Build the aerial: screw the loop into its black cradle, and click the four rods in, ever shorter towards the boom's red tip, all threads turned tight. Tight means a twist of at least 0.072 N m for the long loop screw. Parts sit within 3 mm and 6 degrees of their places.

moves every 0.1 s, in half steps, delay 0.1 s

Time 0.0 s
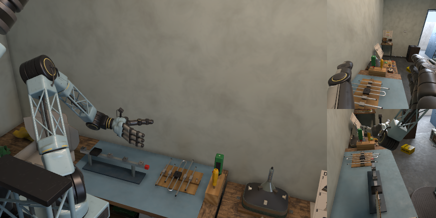C527 R481723618598507479479502402152t500408676i530590678m500590678r470590678e373626574

hold
Ri500503499r500503499
Ri500513494r500513494
Ri500520490r500520490
Ri500528482r500528482
Ri500522485r500522485
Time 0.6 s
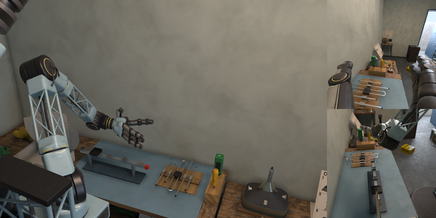C527 R481723618598507479479502402152t500408676i530605671m500590678r470605671e373626574

Ri500515489r500515489
Ri500507494r500507494
hold
hold
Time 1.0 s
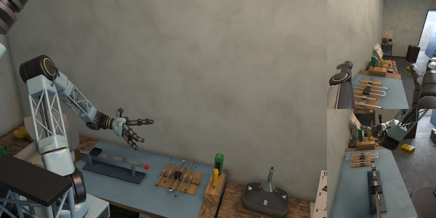C527 R481723618598507479479502402152t500407676i530623659m500590678r470623659e373626574

R505502502507504496500t500504500m500497500
R512508505519510493500t500507500m500493500
R517514511530516489500t500510500m500490500
R523516513540522486500t500511500m500490500
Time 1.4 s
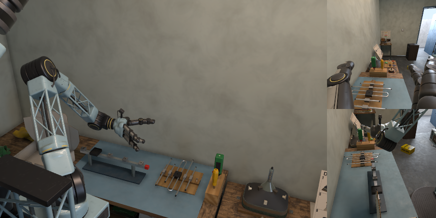C527 R482724618597505475474512404149t500413676i530621661m500585679r470621661e372629577

R525518514545526483500t500510499m500490499
R528522515547528482500t500508499m500490499
R530522514548530484500t500506499m500489499
R530524514548530488500t500506500m500489500
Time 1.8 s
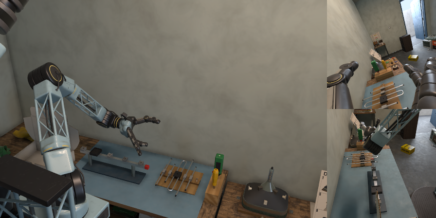C527 R488728621590505457460547421124t500424676i530621661m500571678r470621661e374640587

R530524514546530489500t500507500m500489500
R530526514547532491500t500508500m500489500
R531528516548534493500t500508500m500489500
R532528513547534496500t500509500m500494500
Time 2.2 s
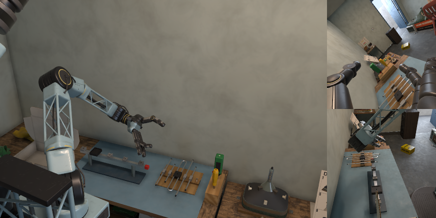C527 R494734624579517441450574455104t500431676i530621661m500558678r470621661e382647596

R532528513546534498500t500509500m500494500
R531528511546534501500t500509500e556502512
R531530511547534505500t500509500e557494506
R530532509547534507500t500498500m500498500
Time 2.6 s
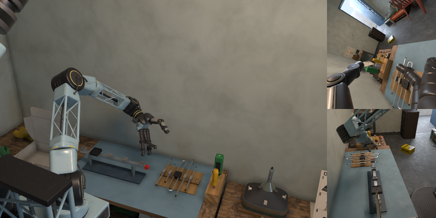C527 R500742627560542431445583502086t500442676i530621661m500551678r470621661e397650601

R530532509547534507500t500504500i500502498m500487499r500502498
R531532508548534509500t500499500i500504496m500499501r500504496
R529532508547534512500t500504500
R528534506547534512500t500504500m500506501
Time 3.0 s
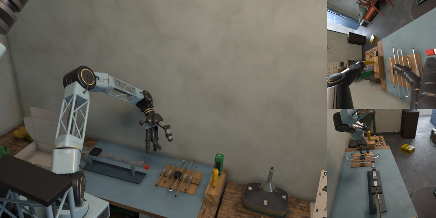C527 R506750629539567437446572544081t500443676i530620661m500547678r470620661e411646599

R529536508548536509500
R529538508548536509500t500507499i500503497m500489498r500503497
R531542507545538508500t500513499i500499500m500477496r500499500
R531544507542540507500t500501500i500505496m500502500r500505496
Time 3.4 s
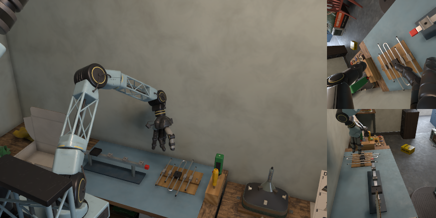C527 R512759632519587455461549578067t500450676i530618663m500540677r470618663e425641595

R529548508541542506500i500509492r500505496e552490482
R528550506540544504500i500510492r500505495e548492484
R528552506538546503500i500505496r500505496e549494486
R530554505535548502500e550498487
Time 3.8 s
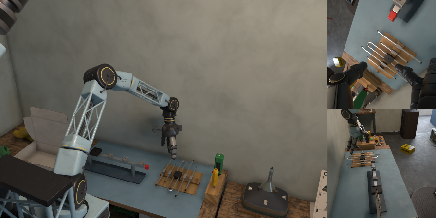C527 R517769634507597475486526596077t500449676i530625657m500549678r470621660e433640593

R530556505532548501500m500501500e546504489
R526556507530548500500r500501499
R521548505523542501500
R515536503518532500500
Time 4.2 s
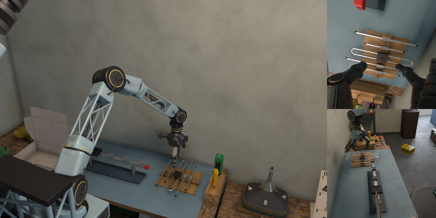C527 R524782636501600497526503597079t500448676i530625657m500550678r470624657e445642591

R507522501511520499500
R502508499
R502502499503500501500
hold
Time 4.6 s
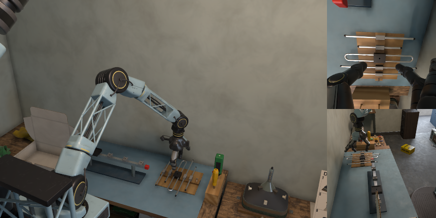C527 R525785637501600501534498594079t500448676i530625657m500550678r470625657e446643591

hold
R498504501t500504499m500496499
R499512498t500507494m500493494
R501522497t500511489m500490489
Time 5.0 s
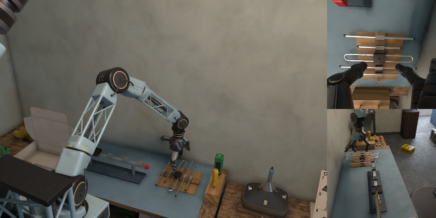C527 R525786636500600502534498594072t500451675i530625657m500546677r470625657e448643591

R501528497t500511485m500489485
R501532497t500509492i500499501m500498499
R503534496t500504500i500495504m500494500r500495504
R504534495t500498501i500499500m500499496r500501500
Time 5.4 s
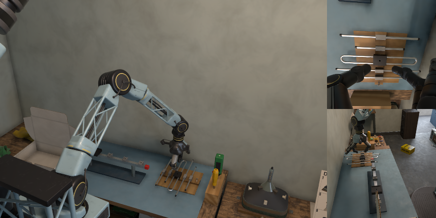C527 R525792636500600502534498594053t500462663i530625657m500538668r470624657e449646592

R503532496t500498498i500501499r500501499e506520511
R501532497t500499495m500500493
R501532497t500501495m500500497
R503526496t500501501i500498502m500496498r500499501
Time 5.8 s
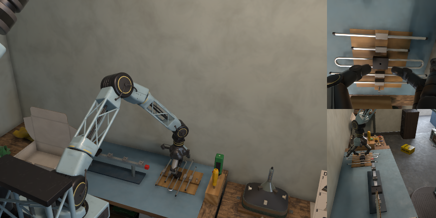C527 R526800635500600502534498594049t500463660i530625657m500535661r470624657e452651594

R503522496500498500500t500505501i500493506m500490496r500494505
R502522499t500500499i500501500m500501500r500501500
R502522499t500499499i500502498
R500518500t500498498m500506502
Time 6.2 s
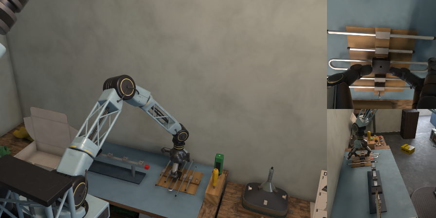C527 R526804635500600502533498594042t500465659i530622659m500530659r470622659e453653595

R500512500
R500506500
hold
hold
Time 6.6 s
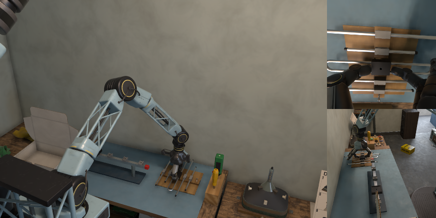C527 R526807635500600502533498594048t500463658i530625657m500535660r470625657e454655596

R500500500501500497500t500502500m500498500
Rt500505500m500495500
R497500499499500498500
Rt500499500m500495500
R500498500t500499500i500499501m500497499r500499501
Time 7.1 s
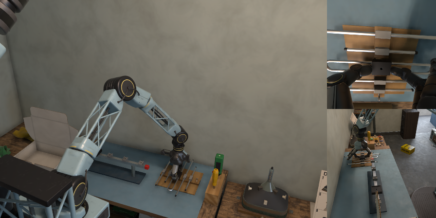C527 R526806635502600502533498594043t500466658i530625657m500532660r470625657e453655596

R500490500501500502500t500501500i500495504m500495498r500496504
R497472499t500503499i500494505m500495498r500493506
R489454501i500494505r500494505
R461442507t500505499i500494504m500494499
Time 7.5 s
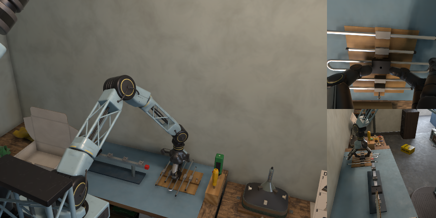C527 R526802635501600502533498594038t500466658i530620660m500527659r470620661e452651594

R450452508t500501500i500501500m500501501r500501499e450462495
R470476507t500504500i500507495m500500501r500507494
Rt500501500m500499501r500506495
Rt500504499i500500499m500493498r500499500
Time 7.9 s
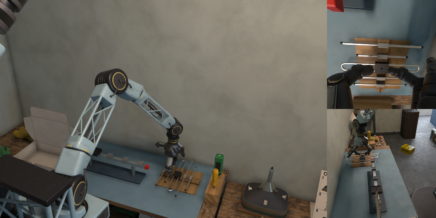C527 R518795636501600502533497594034t500469658i530623659m500526659r470622660e445645593

Rt500502500i500501499m500500501r500502498
Ri500503497r500502498
Rt500501501i500505496
R502502499t500499500i500505496m500504500
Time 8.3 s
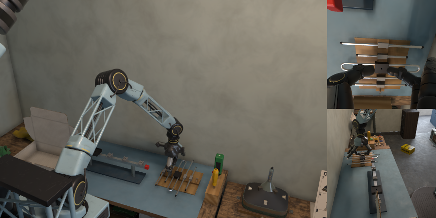C527 R519795636501600502533498594030t500471658i530621660m500525660r470624658e445646593

R506508499t500495500i500503497m500507500
R512514498t500492500i500501499m500509500
R518520495i500501499
R520522494i500503497
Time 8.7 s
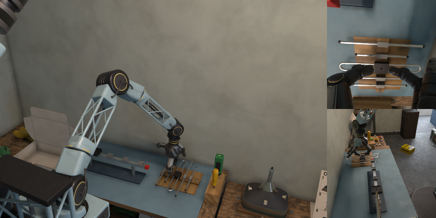C527 R521797636501600502533498594042t500466658i530623659m500532660r470624657e448648594

R521524496i500503497
R520522499
R519518497500500500500
R513518495
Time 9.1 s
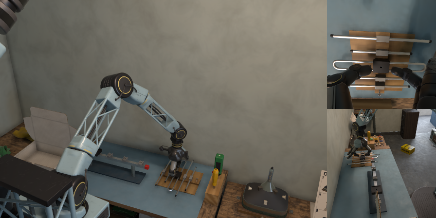C527 R524801635501600502533498594048t500464658i530623659m500534660r470624657e451651595

R505520497
R502520499
R500514500
R500510500
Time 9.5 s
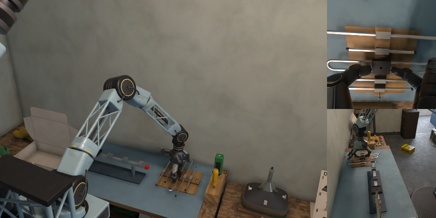C527 R526806635501600502533498594048t500463658i530623659m500535660r470624657e454654595

hold
hold
hold
Rt500502500i500502498m500498500
Rt500504500m500495500
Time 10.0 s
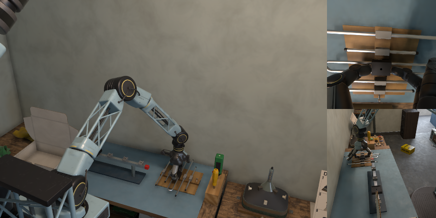C527 R526807635501600502533498594048t500463658i530623659m500534660r470624657e454655596

hold
Rt500499500m500499499
Rt500501500i500501499m500495498r500497502
Ri500499500r500494505
Rt500502499i500498501
Rt500503498i500499501r500496504
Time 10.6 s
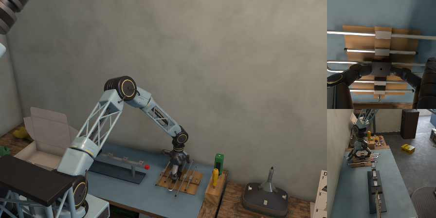C527 R526807635501600502533498594044t500464658i530620661m500532660r470622659e454655596

Rr500495504
Ri500503498r500495504
Rt500504499m500494499
hold
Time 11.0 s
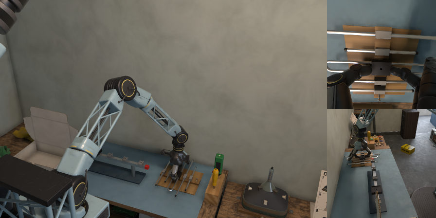C527 R526807635501600502533498594043t500465657i530618663m500531660r470616664e454655596

R500500500r500499501
R500498500
R500498500
R500498500
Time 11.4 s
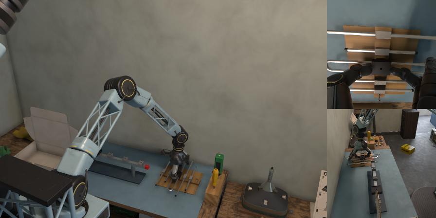C527 R526806635501600502533498594042t500466658i530618663m500530660r470614666e454654596

R500498500
R500496500
R500494500t500505499i500499501m500493498r500499500
R500494500i500498502m500492497r500498501
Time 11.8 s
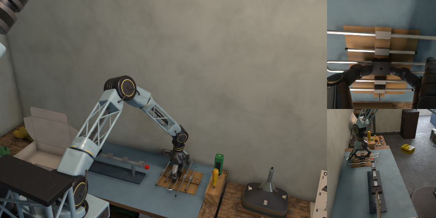C527 R526806635501600502533498594041t500466658i530618663m500530660r470614666e454654595

R500494500t500506499i500497502m500491497r500497502
R500492500t500506498i500497502m500490496r500495503
R500488500t500507498i500497502m500489496r500494504
R500486500t500508497i500494504m500488495r500494504
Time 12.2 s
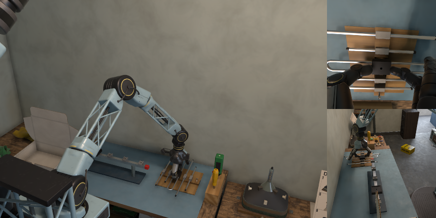C527 R526804635501600502533498594041t500466658i530615665m500530660r470609669e454653595

R500482500i500493505m500487495r500494503
R500482500t500509497i500493505r500495503
R502488499i500494504m500486494r500495502
Rt500510496m500485494r500495502
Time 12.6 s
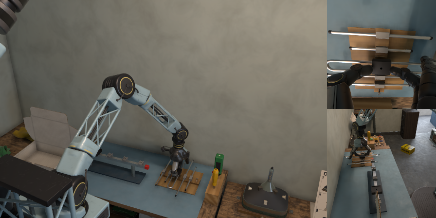C527 R526801635501600502533498594041t500466659i530607671m500530660r470602673e453651594

Rm500484494r500495503
Ri500497501r500496502
R496494500
R481478503i500496502r500497501e478486500
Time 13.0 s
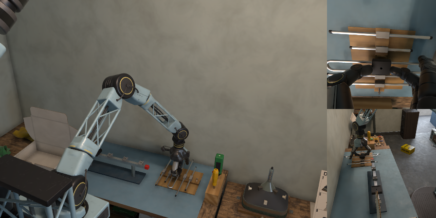C527 R526801635501600502533498594041t500466659i530603672m500530661r470597675e453651594

R463460506i500494503e460472496
R438448510e443458491
R421442512
R411440515498502501500i500497501
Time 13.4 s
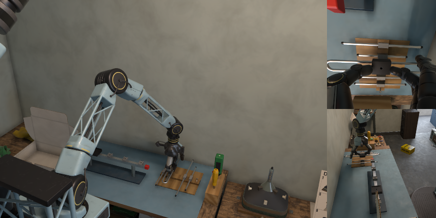C527 R516792636501600502533498594041t500466659i530598675m500530661r470595676e445645593

R407442517
R405448518
R403454517e425462481
R400462516e424470483
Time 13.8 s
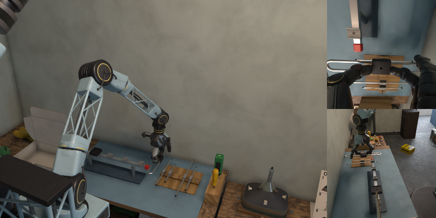C527 R496780640501600502534498594041t500466659i530595676m500530661r470595676e429634588

R397472518
R395480519
R392488518
R392496518498500501500
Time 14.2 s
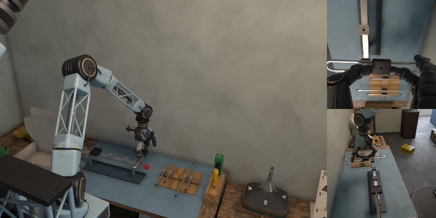C527 R473774643501600502534498594041t500466659i530595676m500530661r470595676e414627584

R392500518e433496492
R392500518e433498492
R392500518e438498489
R395498519498500501500e442500488
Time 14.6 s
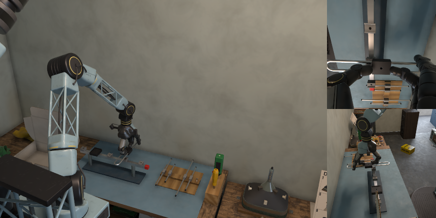C527 R447774648501600501534499594041t500466659i530595676m500530661r470595676e396625580

R393498520e442500488
R392500518e443502487
R394500517e443504487
R397500518e445506486
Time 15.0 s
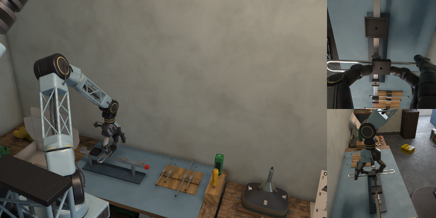C527 R426774651501600500534499594041t500466659i530595676m500530661r470595676e386625578

R405500516e451506487
R425500512
R450498508
R477498503
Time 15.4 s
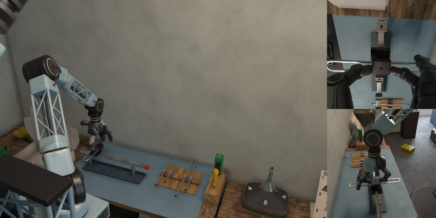C527 R408774654501600500534499594041t500466659i530595676m500530661r470595676e375627576

hold
R500500500
hold
hold
R496506500
